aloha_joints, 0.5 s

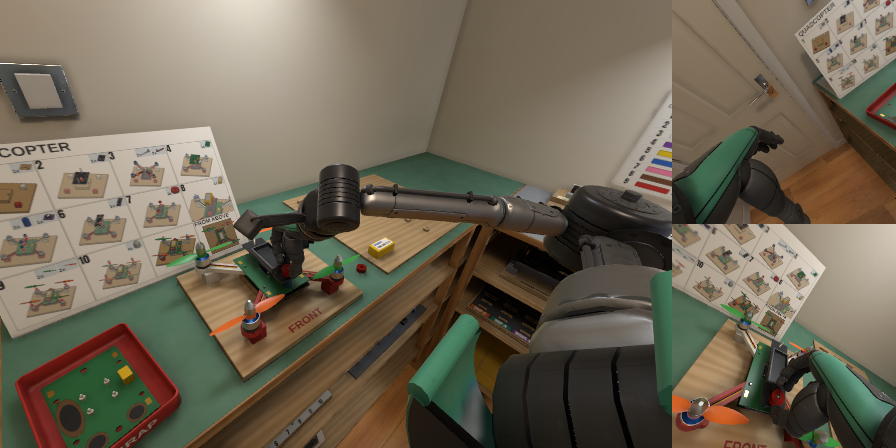R joints 134 90 -124 139 54 -75 69, 436 -305 972, 7 -3 -100, 96 -27 7, 26, tips 14 26 124, 23 68 125, 6 67 124, -10 41 59, -22 41 53. L joints 52 75 -14 130 74 -94 42, 431 286 1086, 1 0 -100, -100 1 -1, 96, tips 15 12 123, 21 -106 124, 4 -106 125, -13 -107 122, -28 -104 102. Torso joints 230. Base. Head -46 26. Camera 127 -66 1304, 56 -64 -52, -71 -70 10
[0.909, 1.316, -0.245, 2.275, 1.297, -1.636, 0.734, 1.00, 0.015, 0.012, 0.123, 0.021, -0.106, 0.124, 0.004, -0.106, 0.125, -0.013, -0.107, 0.122, -0.028, -0.104, 0.102, 2.346, 1.569, -2.162, 2.420, 0.940, -1.308, 1.201, 0.28, 0.014, 0.026, 0.124, 0.023, 0.068, 0.125, 0.006, 0.067, 0.124, -0.010, 0.041, 0.059, -0.022, 0.041, 0.053, 0.230, 0.000, 0.000, 0.000, -0.798, 0.455]

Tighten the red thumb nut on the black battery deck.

[0.911, 1.315, -0.247, 2.275, 1.295, -1.637, 0.734, 1.00, 0.015, 0.012, 0.123, 0.021, -0.106, 0.124, 0.004, -0.106, 0.125, -0.013, -0.107, 0.122, -0.028, -0.104, 0.102, 2.293, 1.699, -2.083, 2.146, 1.725, -0.964, -0.263, 0.31, 0.015, 0.025, 0.125, 0.023, 0.069, 0.126, 0.006, 0.069, 0.125, -0.010, 0.040, 0.064, -0.021, 0.039, 0.059, 0.230, 0.000, 0.000, 0.000, -0.796, 0.455]
